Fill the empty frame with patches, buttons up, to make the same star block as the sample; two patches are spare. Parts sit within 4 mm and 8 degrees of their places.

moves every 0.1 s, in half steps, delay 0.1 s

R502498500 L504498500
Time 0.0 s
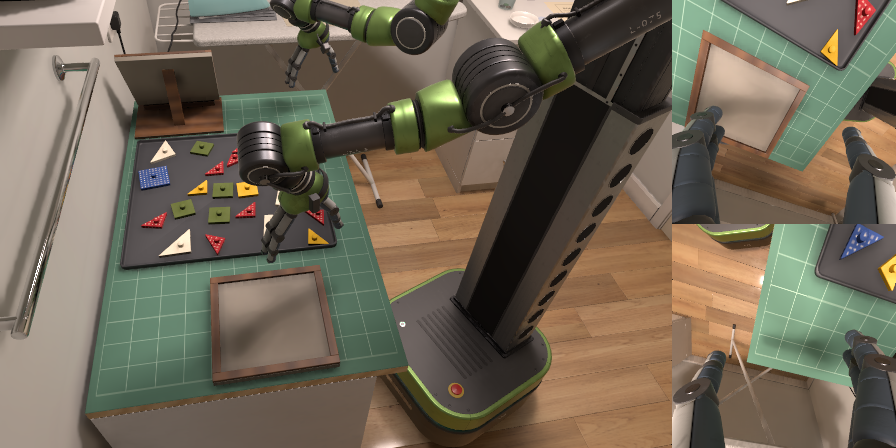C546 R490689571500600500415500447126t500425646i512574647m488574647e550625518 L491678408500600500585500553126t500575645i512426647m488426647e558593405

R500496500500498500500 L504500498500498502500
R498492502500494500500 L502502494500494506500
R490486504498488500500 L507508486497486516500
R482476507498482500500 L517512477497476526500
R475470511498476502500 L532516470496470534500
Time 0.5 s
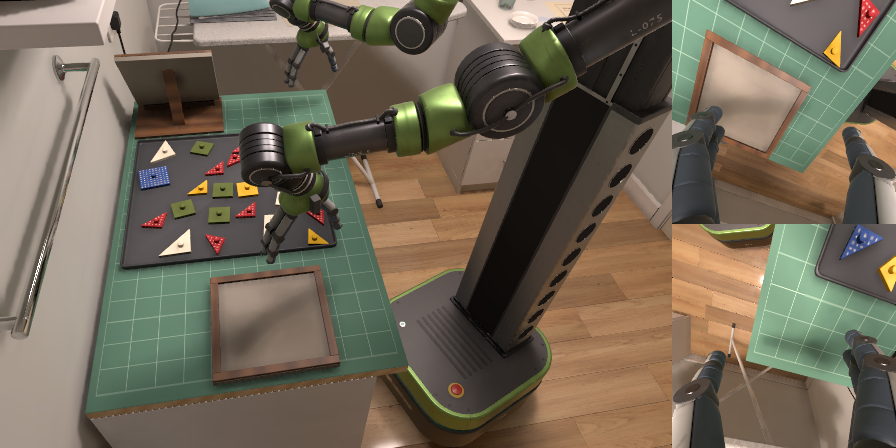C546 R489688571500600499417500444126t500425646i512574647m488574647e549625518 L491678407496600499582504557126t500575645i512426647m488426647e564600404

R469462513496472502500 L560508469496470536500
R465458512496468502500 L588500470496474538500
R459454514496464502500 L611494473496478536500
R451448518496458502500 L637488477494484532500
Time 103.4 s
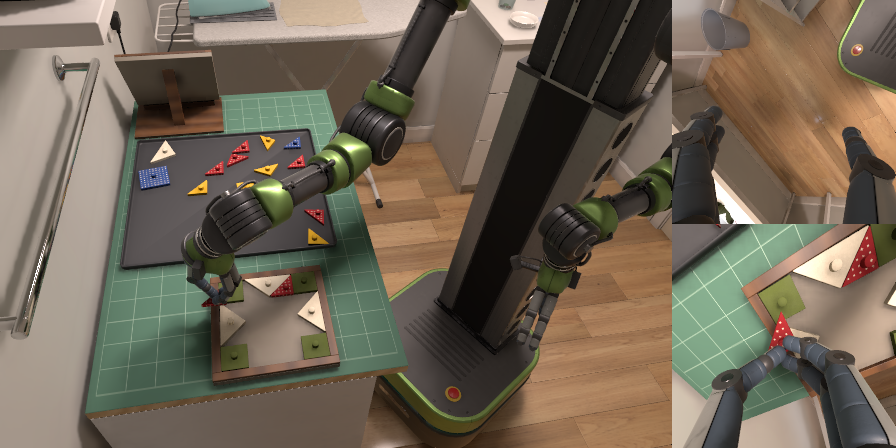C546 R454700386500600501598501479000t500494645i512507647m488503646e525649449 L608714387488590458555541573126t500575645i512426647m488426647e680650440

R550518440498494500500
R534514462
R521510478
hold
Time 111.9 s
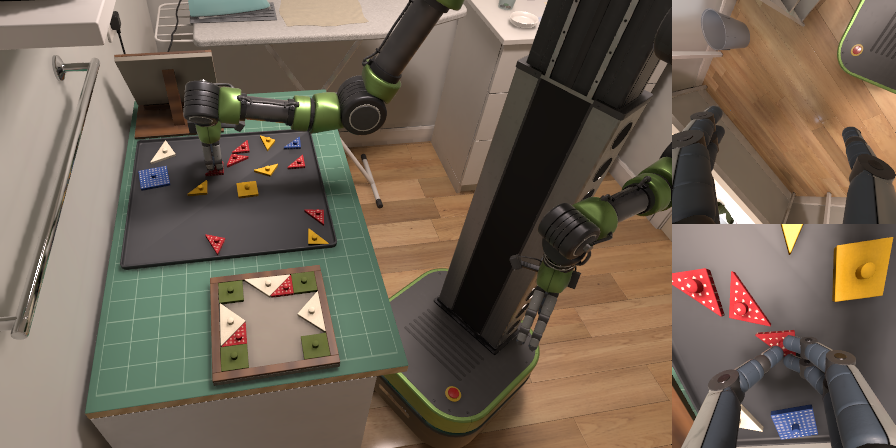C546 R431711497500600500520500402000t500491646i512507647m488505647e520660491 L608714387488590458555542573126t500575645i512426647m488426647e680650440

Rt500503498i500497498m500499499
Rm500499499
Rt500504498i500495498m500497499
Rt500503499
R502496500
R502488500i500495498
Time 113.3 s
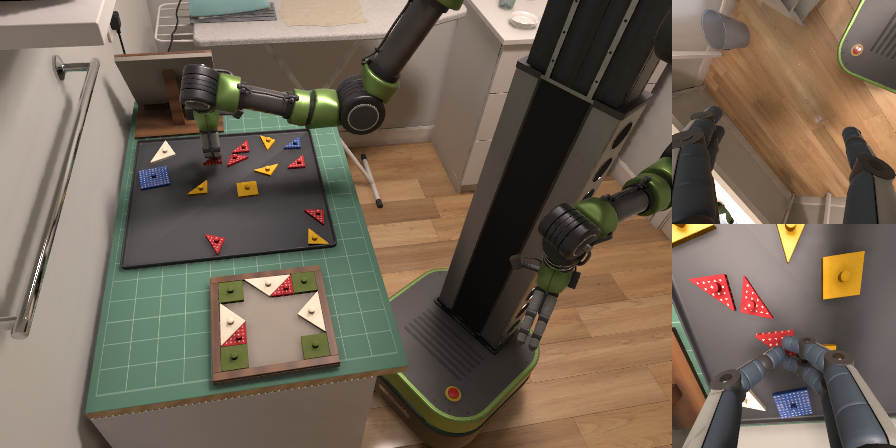C546 R431701497500600500520500402000t500493645i512506647m488503646e519660491 L608714387488590458555541573126t500575645i512426647m488426647e680650440

hold
hold
R504490491500496500500
R508482477500492500500
R516482450500480500500
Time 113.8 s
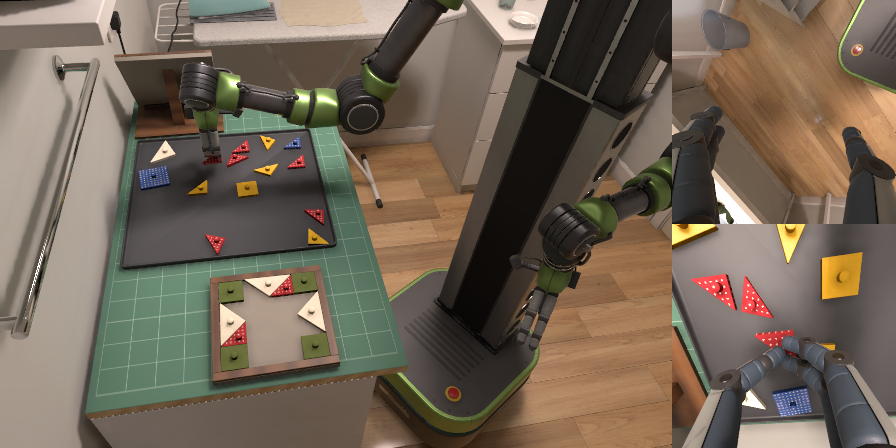C546 R431700496500600500521500402000t500493645i512506647m488503646e519660491 L608714387488590458555542573126t500575645i512426647m488426647e680650440

R525486421500466500500
R536494387500452500500
R541496359500440502500
R547498340500430502500
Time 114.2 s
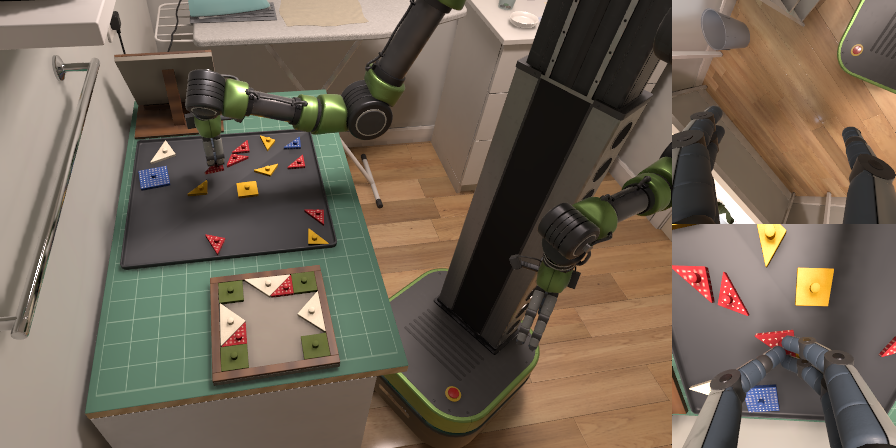C546 R435699481500600500542500409000t500493645i512506647m488503646e524662487 L608714387488590458555541573126t500575645i512426647m488426647e680650440

R551498333500426500500
R551498329500424500500
R551498329498424500500
R551500329498424500500
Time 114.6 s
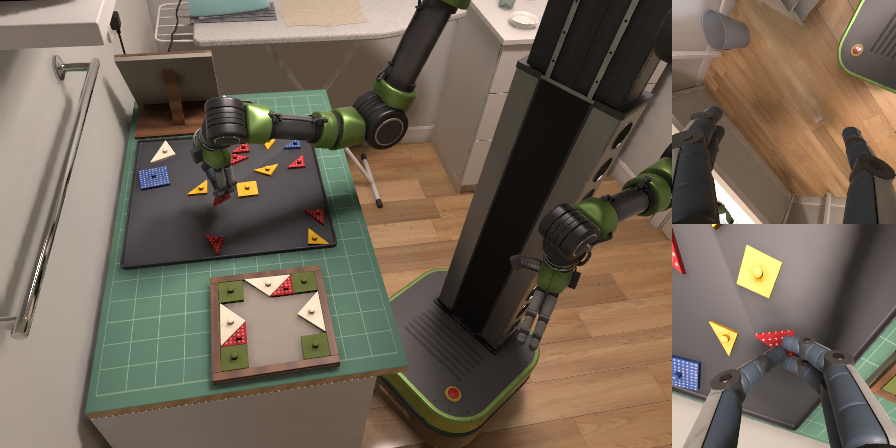C546 R443699454500600501575501434000t500493645i512506647m488503646e530663481 L608714387488590458555541573126t500575645i512426647m488426647e680650440

R551500329498426500500
R551498329498426500500
R551498329498428500500
R551500333498430500500
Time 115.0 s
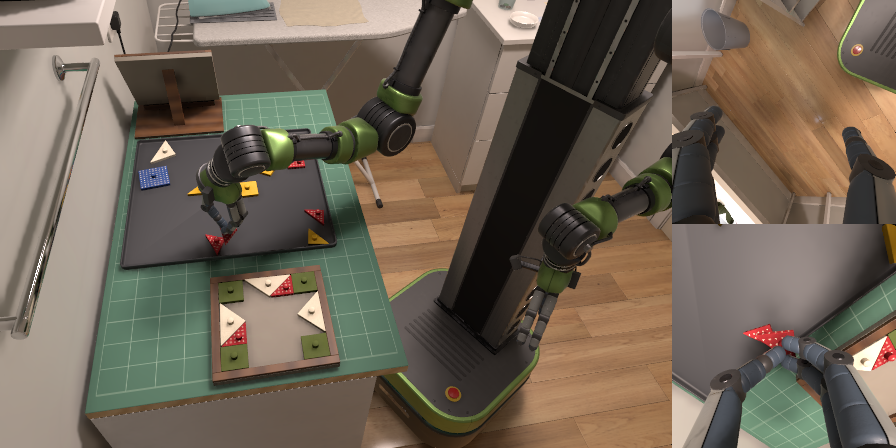C546 R451699427500600501595500469000t500493645i512506647m488503646e532662474 L608714387488590458555541573126t500575645i512426647m488426647e680650440

R548502338498434500500
R545510354498440500500
R537516373496448499500
R530520400496460499500
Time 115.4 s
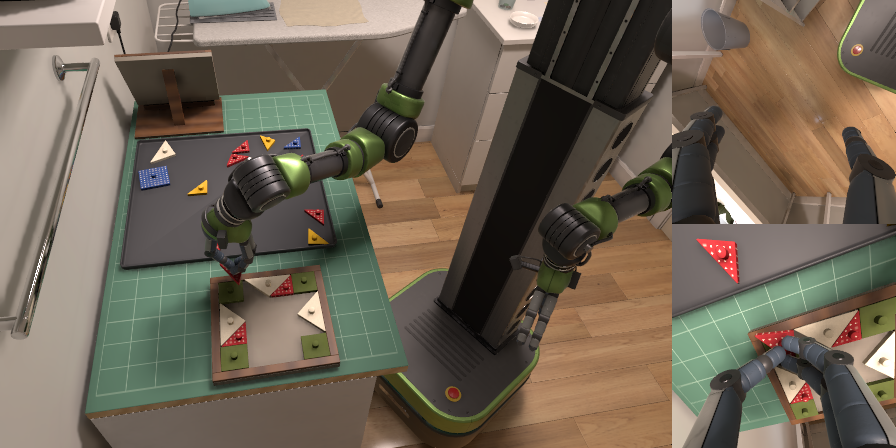C546 R458700403500600501600500503000t500493645i512506647m488503646e532660466 L608714387488590458555541573126t500575645i512426647m488426647e680650440

R523518425498470500500
R516514450498482500500
R510508471498488500500
hold
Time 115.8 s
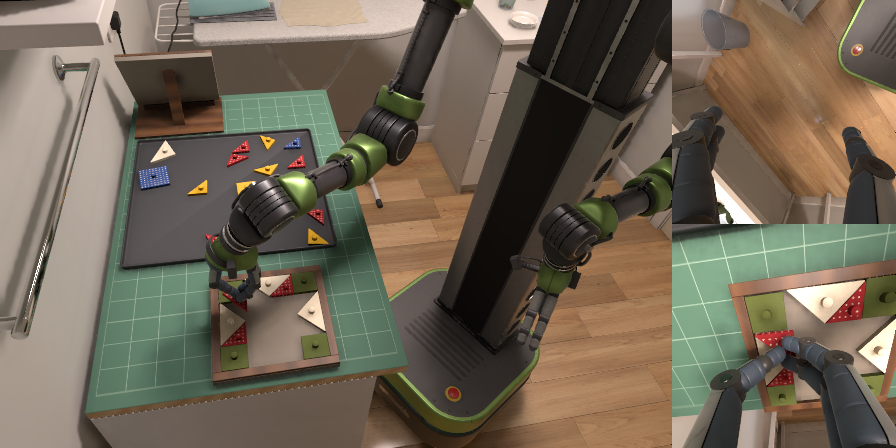C546 R461703392500600501599500516000t500493645i512506647m488503646e531658462 L608714387488590458555541573126t500575645i512426647m488426647e680650440

R503502496
R500500500
hold
hold
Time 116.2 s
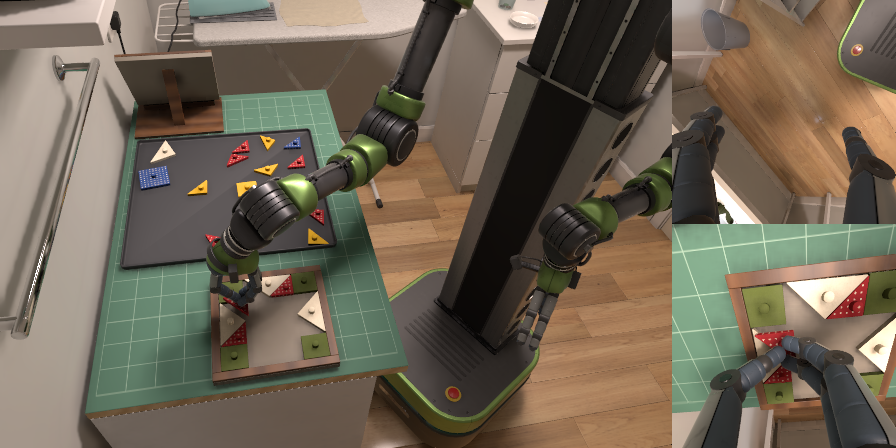C546 R461703392500600500598500517000t500493645i512506647m488503646e531658462 L608714387488590458555541573126t500575645i512426647m488426647e680650440

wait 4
R499498504
hold
hold
hold
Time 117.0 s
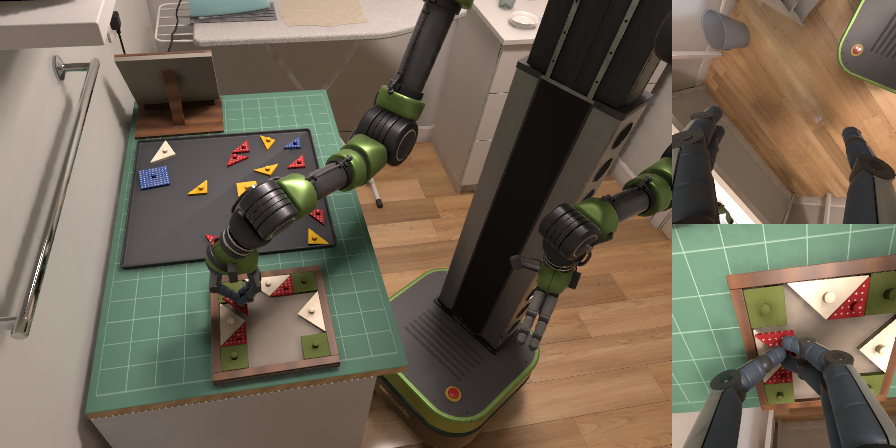C546 R461703392500600500598500517000t500493645i512506647m488503646e531658462 L608714387488590458555541573126t500575645i512426647m488426647e680650440

hold
R504508501
R506516501
R506522501
R502522500
R495520503
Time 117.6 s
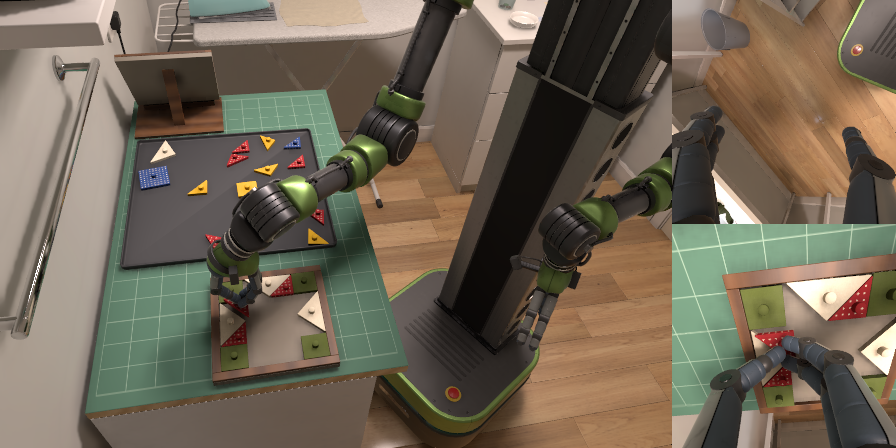C546 R461706392500600500598500517000t500493645i512506647m488503646e532658462 L608714387488590458555541573126t500575645i512426647m488426647e680650440

R489514504
R489510504500500502500
R493508503t500504499
Rt500501499i500498499m500501500
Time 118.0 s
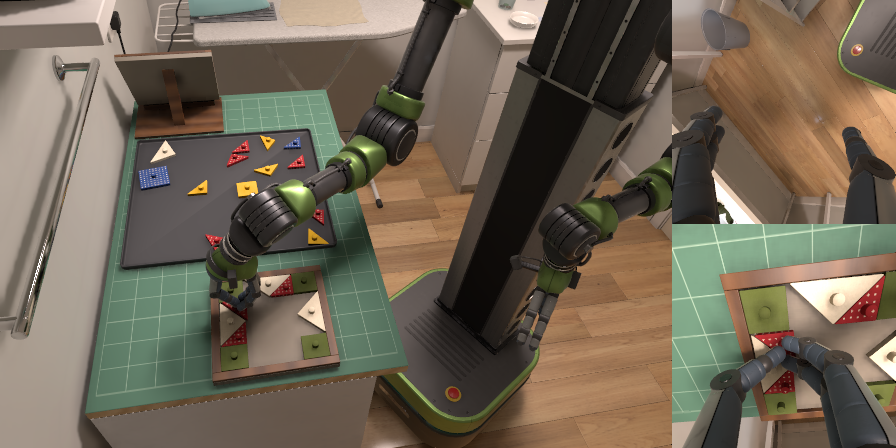C546 R460708392500600500598500517000t500493645i512506647m488503646e531658462 L608714387488590458555541573126t500575645i512426647m488426647e680650440

Rt500496501i500503500m500506501
Rt500493501i500506500m500509501
Rt500493501i500507500m500508501
Rt500494500i500505500
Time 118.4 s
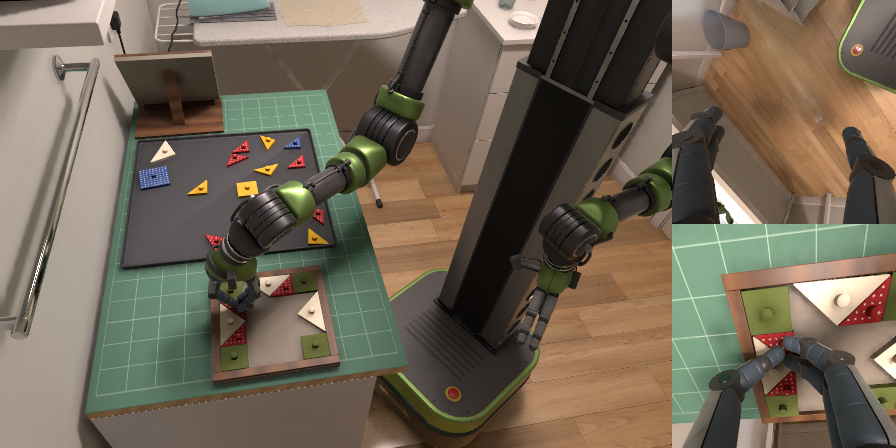C546 R459709392500600500598500517003t500489645i512509647m488509646e531658462 L608714387488590458555541573126t500575645i512426647m488426647e680650440

Rt500498500m500503500
hold
hold
hold
R502486502
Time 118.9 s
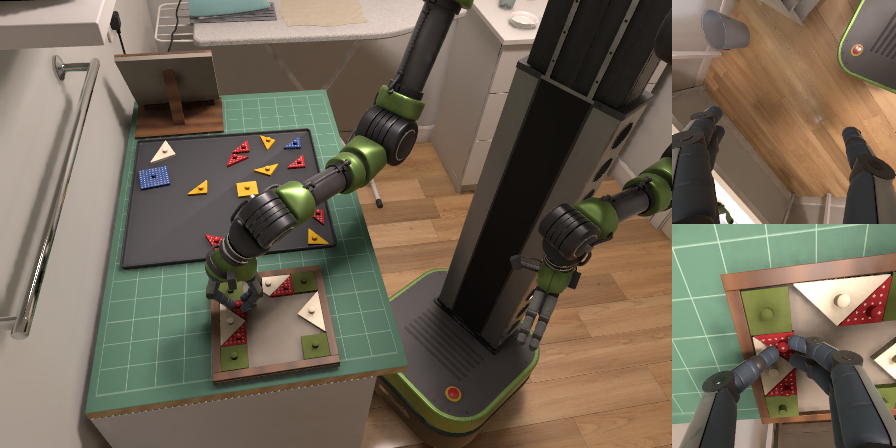C546 R459709392500600500598500517010t500486645i512513647m488513646e531658462 L608714387488590458555541573126t500575645i512426647m488426647e680650440

R502474502
R500462510500502500500
R497458524500508500500
R492456549500518500500
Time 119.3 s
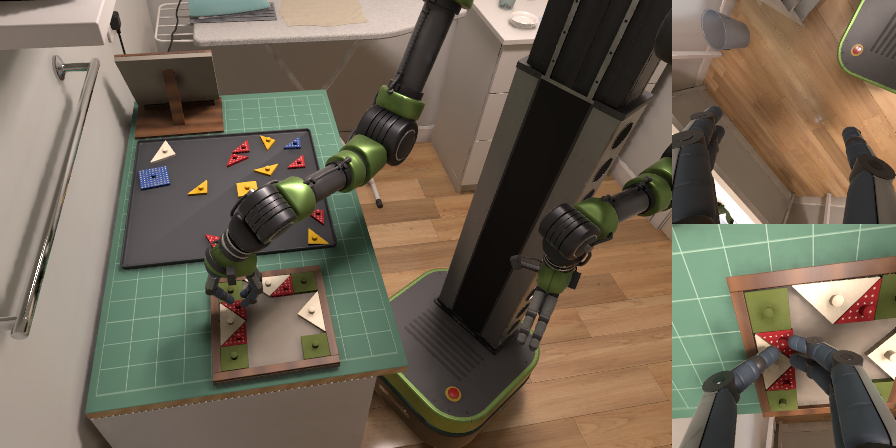C546 R459704393500600500599500516010t500486646i512513647m488513646e531658463 L608714387488590458555541573126t500575645i512426647m488426647e680650440

R487462579500530500500
R482470613500542500500
R477480640500554500500
R473490660500562498500
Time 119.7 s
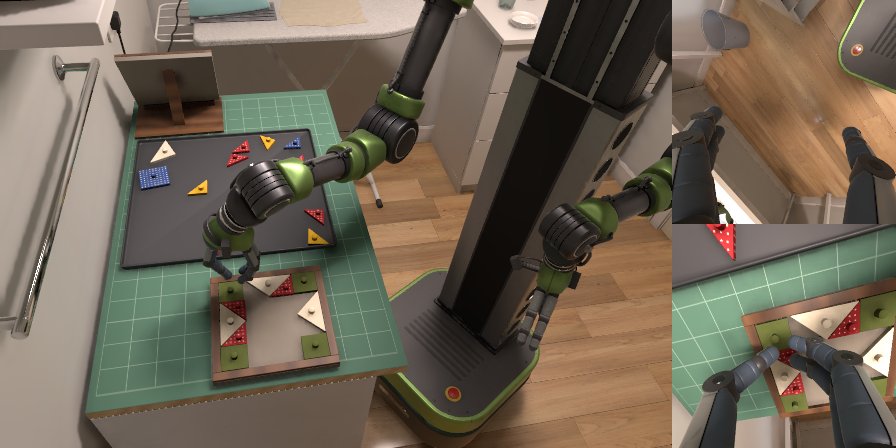C546 R457699408500600500600500497010t500486646i512513647m488513646e533661469 L608714387488590458555541573126t500575645i512426647m488426647e680650440

R474496668500568498500
R473498670502570500500
R473498672502572500500
R473498672502574500500
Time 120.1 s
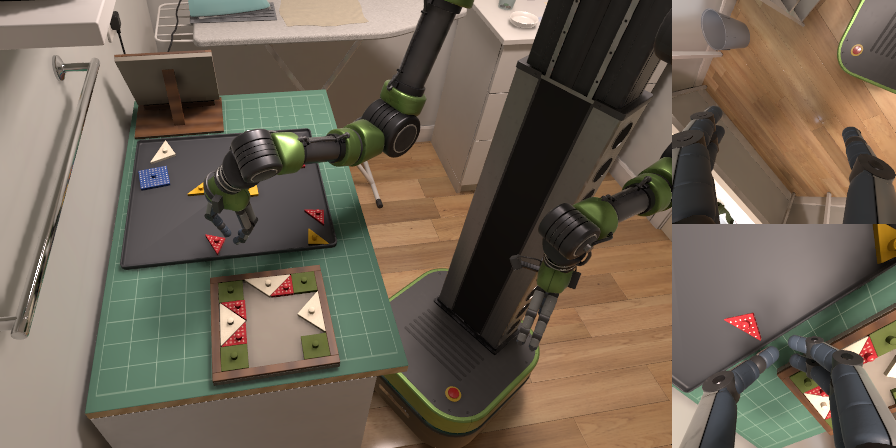C546 R452699434500600499592500460010t500486646i512513647m488513646e535664478 L608714387488590458555541573126t500575645i512426647m488426647e680650440

R473498672502576500500
R473500672502578500500
R473502672502578498500
R472510674502578498500
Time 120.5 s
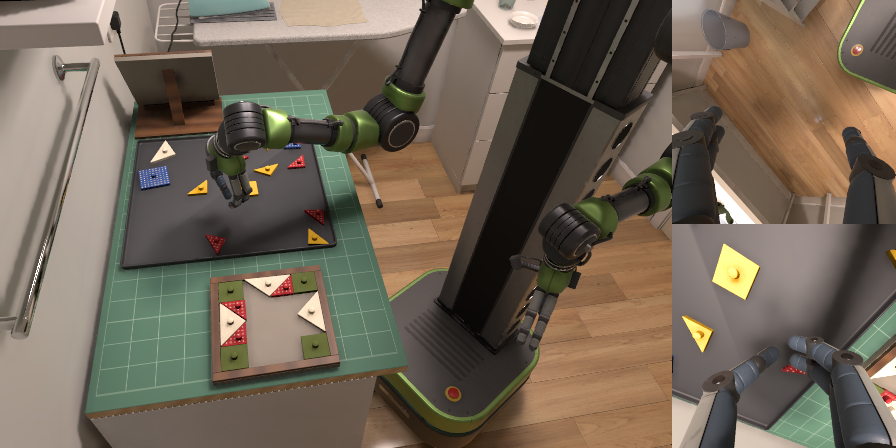C546 R448699461500600499568500426010t500486646i512513647m488513646e535665485 L608714387488590458555541573126t500575645i512426647m488426647e680650440

R473518672502578498500
R474528668502576500500
R475532662502574500500
R478532646502566500500
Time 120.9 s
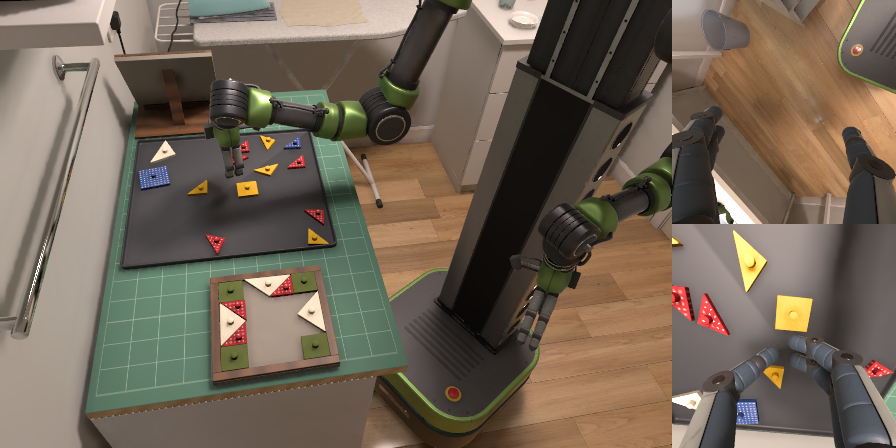C546 R443703488500600499532499405010t500486646i512513647m488513646e531664490 L608714387488590458555542573126t500575645i512426647m488426647e680650440

R479528628502558500500
R485524601502546500500
R489518577502534500500
R494514550502522500500
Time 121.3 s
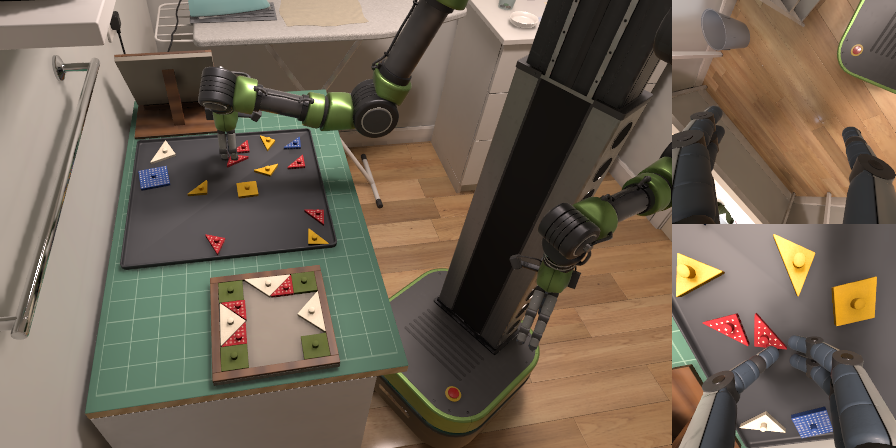C546 R440707506500600499504499400010t500486646i512513647m488513646e526663494 L608714387488590458555542573126t500575645i512426647m488426647e680650440

R498510530502512500500
hold
R501500506
hold
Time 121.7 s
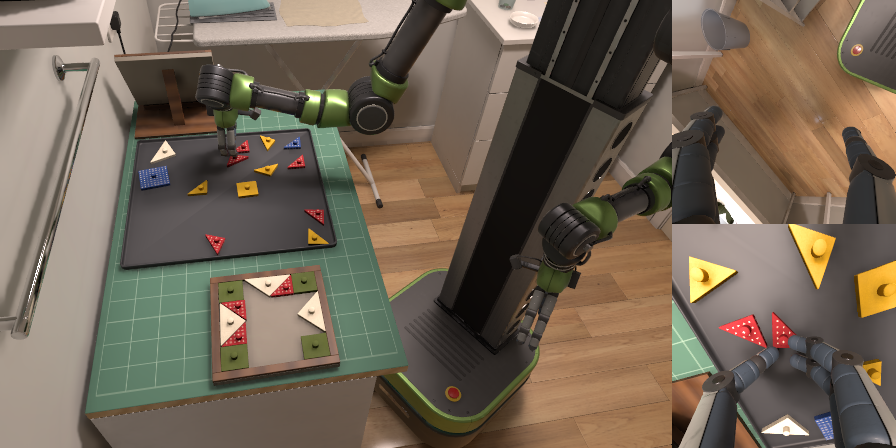C546 R440708510500600500499500400010t500486646i512513647m488513646e525663495 L608714387488590458555542573126t500575645i512426647m488426647e680650440

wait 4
R503498496
hold
hold
hold
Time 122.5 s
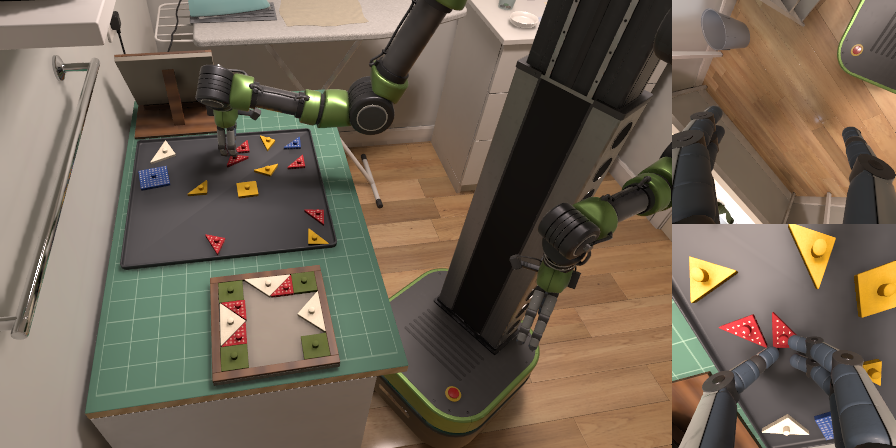C546 R440708510500600500499500400010t500486646i512513647m488513646e525663495 L608714387488590458555542573126t500575645i512426647m488426647e680650440

hold
R504506501
R504514501
R506518501
R504514501
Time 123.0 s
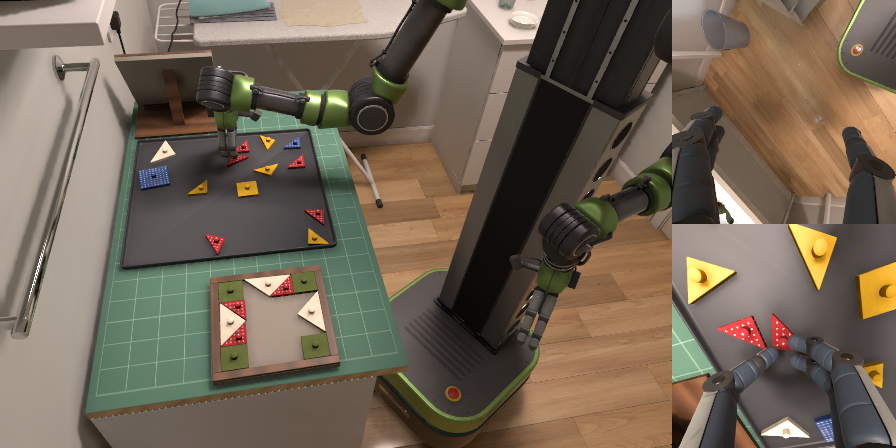C546 R440710510500600500499500400010t500486646i512513647m488513646e525663495 L608714387488590458555542573126t500575645i512426647m488426647e680650440

R502508500
hold
hold
Rt500504500i500496500m500496500
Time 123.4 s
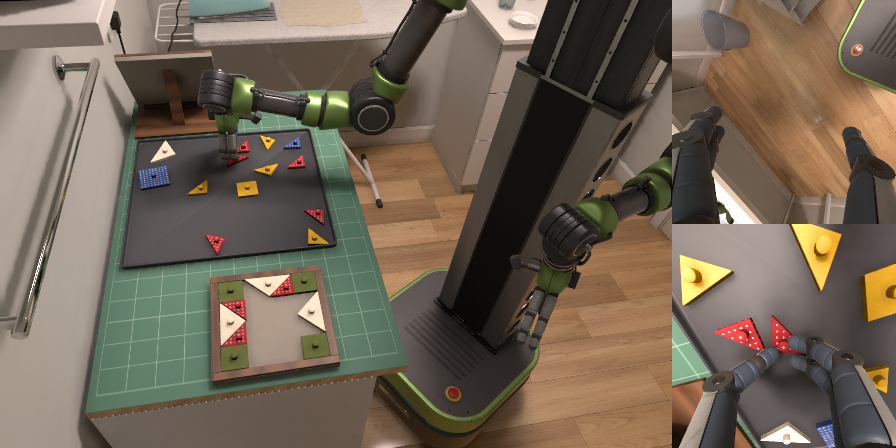C546 R440711510500600500499500400010t500486646i512513647m488513646e526663495 L608714387488590458555542573126t500575645i512426647m488426647e680650440

Rt500505500i500495500m500495500
Rt500505500i500495500
Rt500505500i500495500m500495500
Rt500501500i500499500m500495500
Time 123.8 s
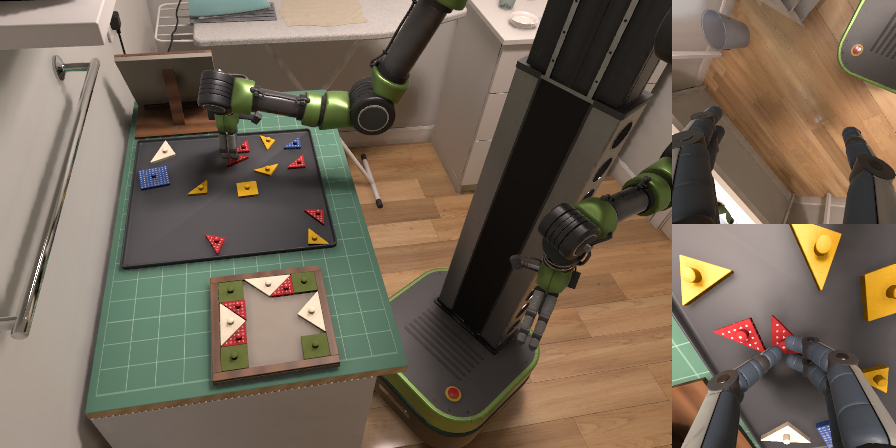C546 R440711510500600500499500400001t500490646i512509647m488508647e526663495 L608714387488590458555542573126t500575645i512426647m488426647e680650440

Rt500503499i500498499m500499500
Rt500504498i500497498m500499499
hold
Rt500505498i500495499m500498499
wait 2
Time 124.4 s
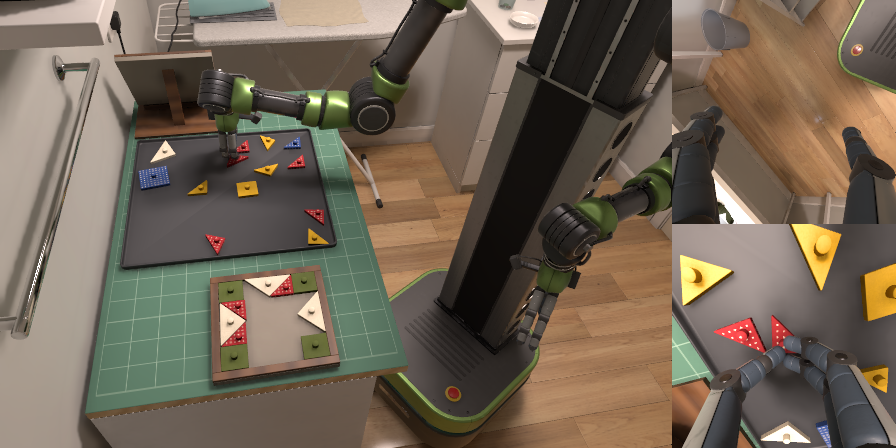C546 R440711510500600500499500400000t500494644i512508647m488505646e526663495 L608714387488590458555542573126t500575645i512426647m488426647e680650440

R502492500
R502484500
R502466500
R502450500
R502448500
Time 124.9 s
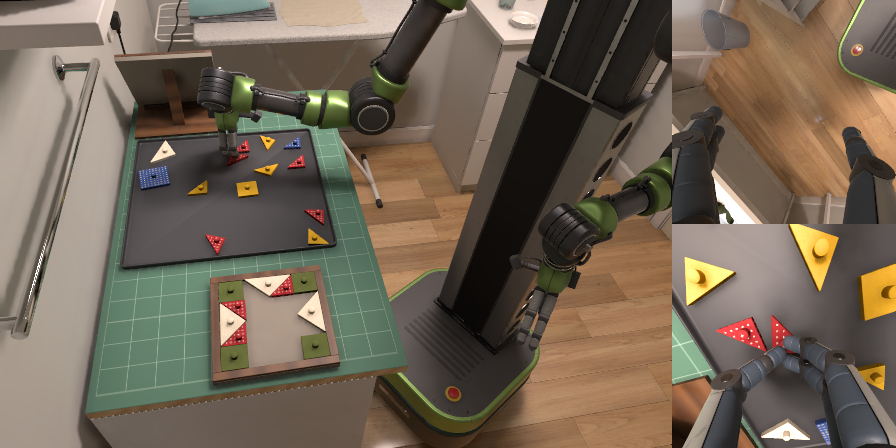C546 R440708510500600500499500400000t500494644i512508647m488505646e525663495 L608714387488590458555542573126t500575645i512426647m488426647e680650440

R502454500
R502470500
hold
hold
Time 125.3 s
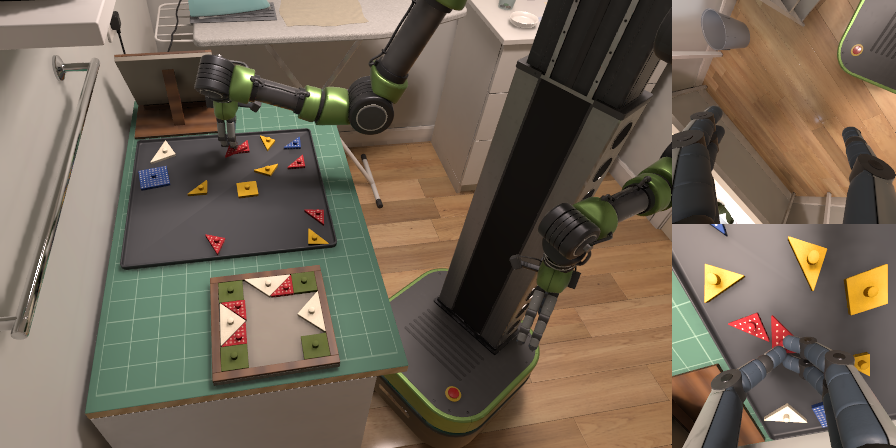C546 R440702510500600500499500400000t500494644i512508647m488505646e525662495 L608714387488590458555542573126t500575645i512426647m488426647e680650440

hold
hold
R504488491500496500500
R507480477500490500500
R514480448500476500500
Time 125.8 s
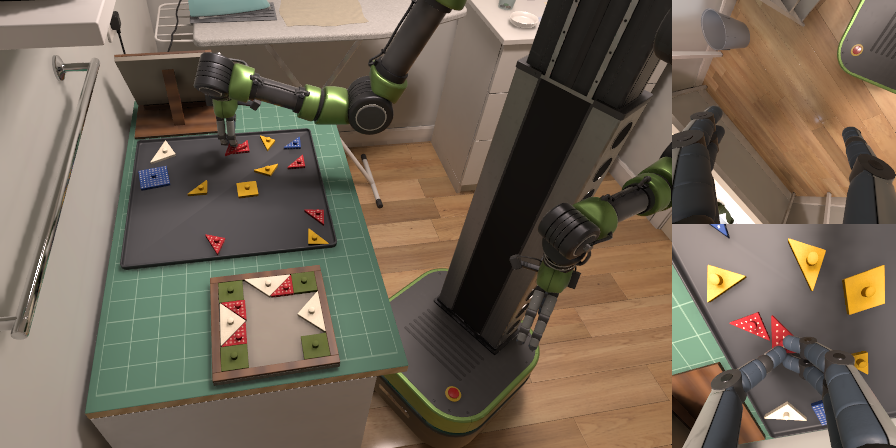C546 R440701509500600500500500400000t500494644i512508647m488505646e525662495 L608714387488590458555542573126t500575645i512426647m488426647e680650440

R522488417500460500500
R531494382500442500500
R536498354500426500500
R540498335498416500500
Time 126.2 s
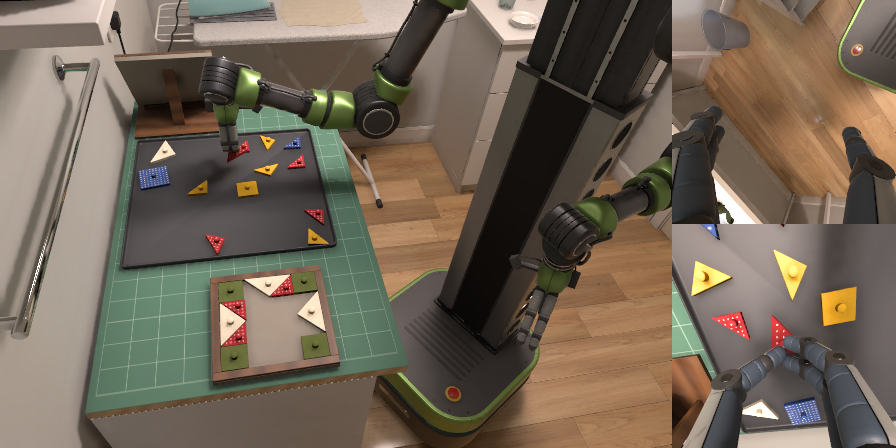C546 R443699496500600501522501402000t500494644i512508647m488505646e531664491 L608714387488590458555542573126t500575645i512426647m488426647e680650440

R544498325498410500500
R545498321498408500500
R545498321498408500500
R545500321498408500500
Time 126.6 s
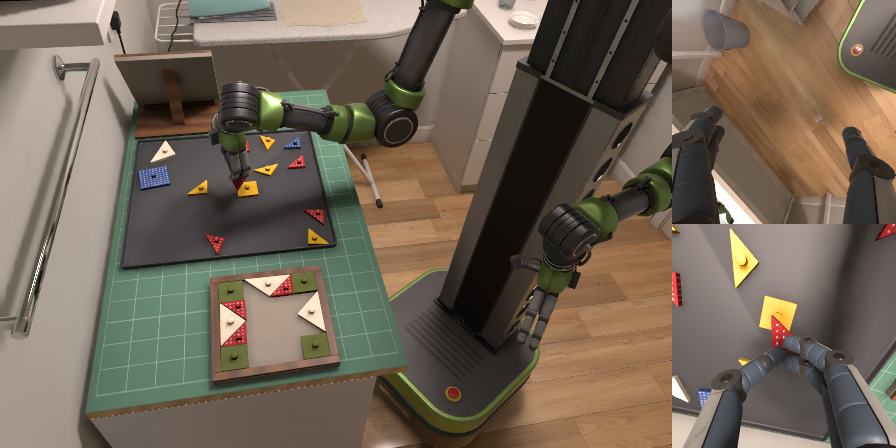C546 R450699468500600501565500424000t500494644i512508647m488505646e538666486 L608714387488590458555541573126t500575645i512426647m488426647e680650440

R545500319498408500500
R545500319498410502500
R545500319498410502500
R544500323498414500500
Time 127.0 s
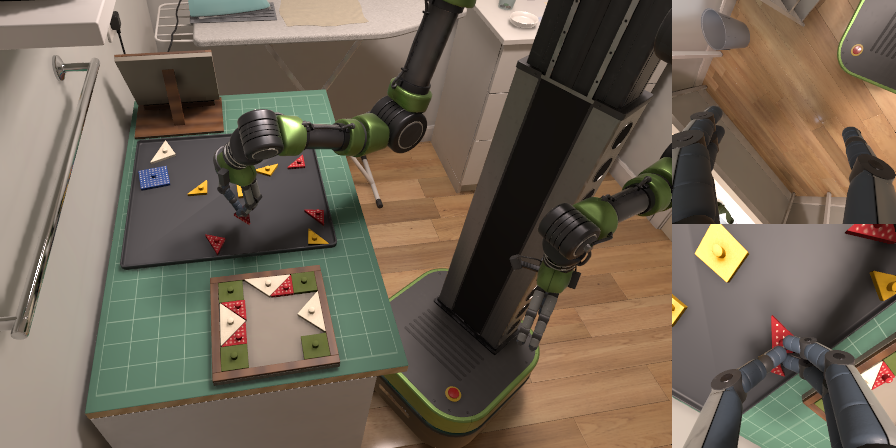C546 R456699440500600501593500464000t500494644i512508647m488505646e540666481 L608714387488590458555541573126t500575645i512426647m488426647e680650440

R541504331498418500500
R536510346498428500500
R532516368496438499500
R526518395496452499500
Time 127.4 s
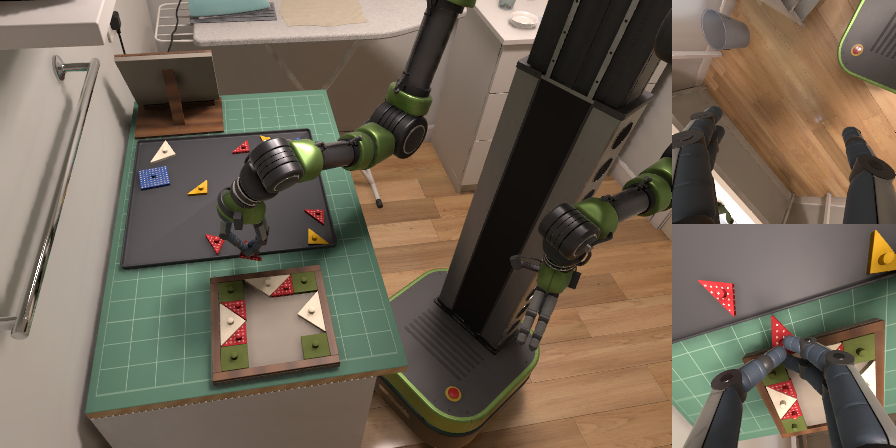C546 R463700414500600502600500507000t500494644i512508647m488505646e538664474 L608714387488590458555541573126t500575645i512426647m488426647e680650440

R519518420496464499500
R512514447498476500500
R508510469498486500500
hold
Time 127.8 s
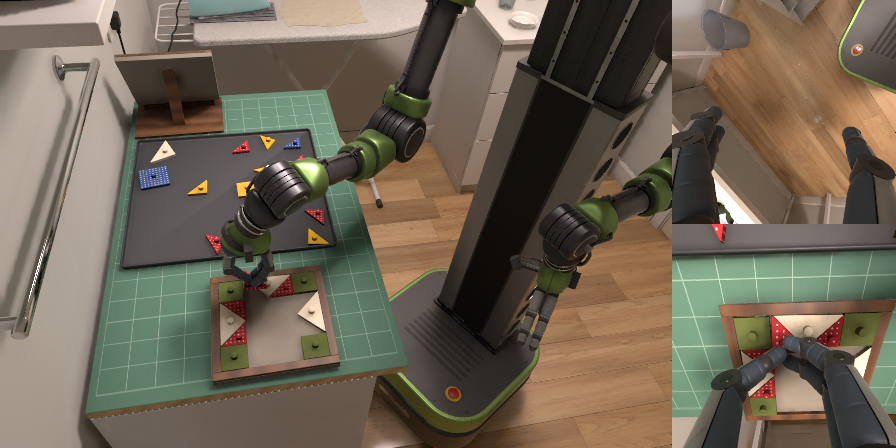C546 R466703401500600501596500527000t500494644i512508647m488505646e537662470 L608714387488590458555541573126t500575645i512426647m488426647e680650440

hold
hold
hold
hold
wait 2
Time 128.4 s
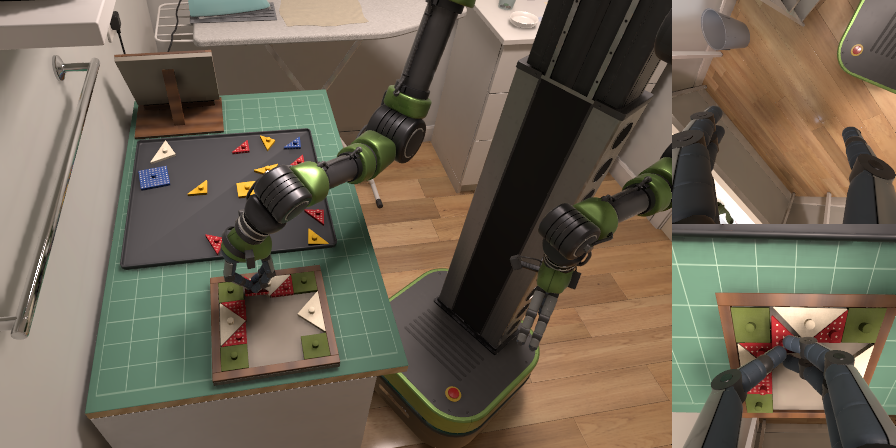C546 R466703400500600500596500529000t500494644i512508647m488505646e537662470 L608714387488590458555541573126t500575645i512426647m488426647e680650440

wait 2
R502508502
R504516503
R504522503
R501522504
R497518507
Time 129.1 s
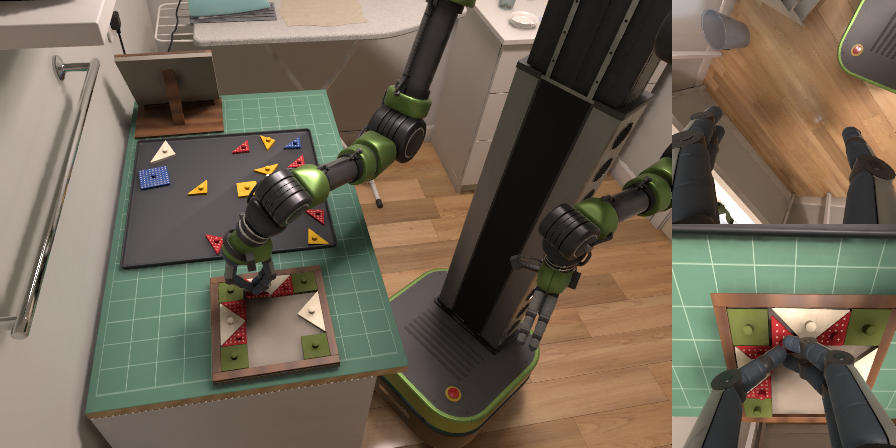C546 R466706400500600500596500529000t500494644i512508647m488505646e538663470 L608714387488590458555541573126t500575645i512426647m488426647e680650440

R494514511
R494510511
R497508507
Rt500500499i500498499m500501500
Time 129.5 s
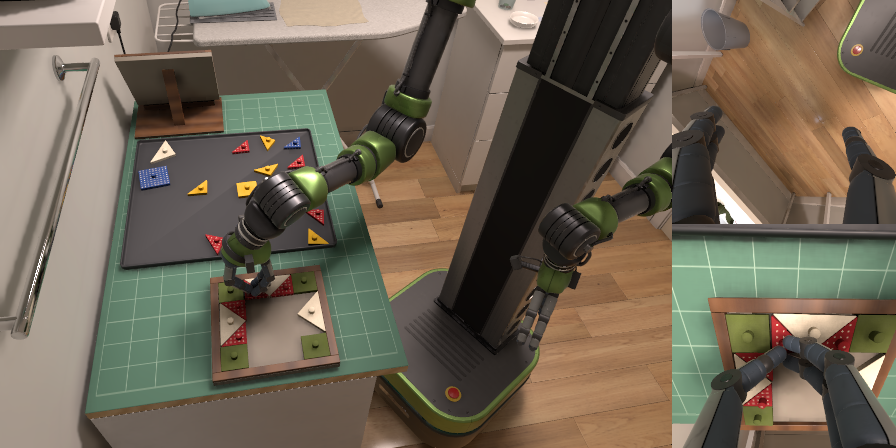C546 R465709401500600500596500529000t500494644i512508647m488505646e538663471 L608714387488590458555541573126t500575645i512426647m488426647e680650440

R500502502t500495500i500502499m500505500
Rt500493501i500505500m500508501
Rt500492502i500506500
Rt500495501
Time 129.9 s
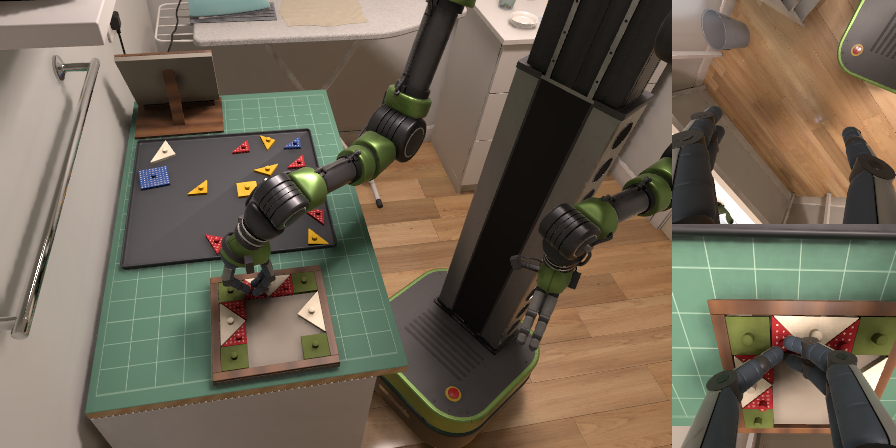C546 R465709401500600500596500529006t500488645i512511647m488511646e537663471 L608714387488590458555541573126t500575645i512426647m488426647e680650440

hold
hold
hold
R502486502
R501474504
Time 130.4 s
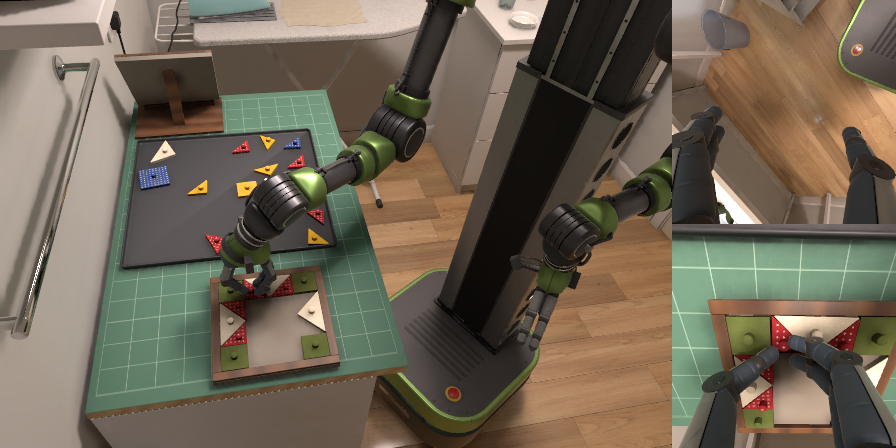C546 R465709401500600500596500529010t500486645i512513647m488513647e537663471 L608714387488590458555541573126t500575645i512426647m488426647e680650440

R502462513500504500500
R501458525500510500500
R500458555500520500500
R498462585500532500500
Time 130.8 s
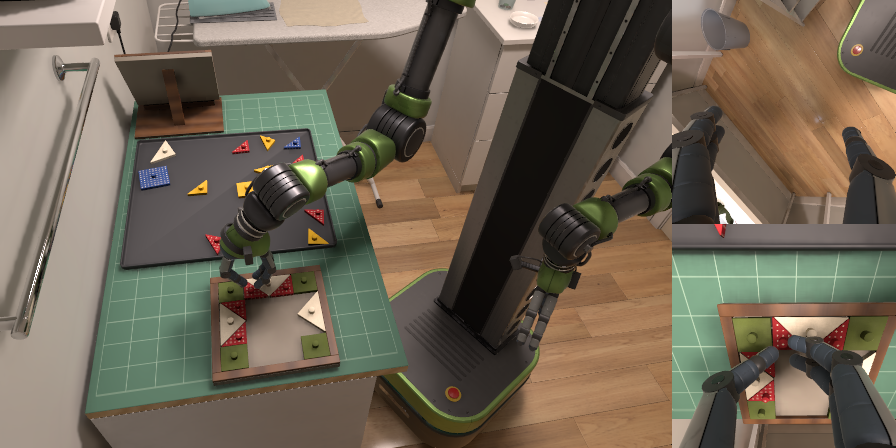C546 R465703404500600500597500525010t500485645i512513647m488513647e538663472 L608715387488590458555541573126t500575645i512426647m488426647e680650440

R496470626500548500500
R495480654500562500500
R495490674500572500500
R495494682502578500500
